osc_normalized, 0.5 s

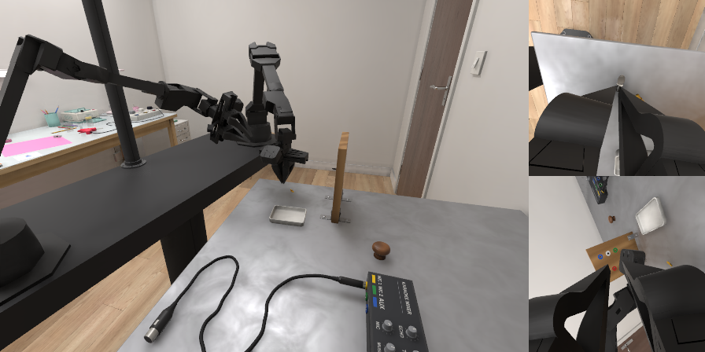R 308 22 999, 89 -1 -46, -46 4 -89, 16. L 357 136 829, -2 2 -100, 100 4 -2, 4. Camera 683 -535 1188, -46 78 -42, 87 50 -3

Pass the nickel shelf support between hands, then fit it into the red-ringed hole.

[0.000, 0.002, 0.001, 0.000, 0.000, 0.000, 0.49, 0.039, -0.073, 0.325, 0.007, 0.066, 0.455, 1.00]
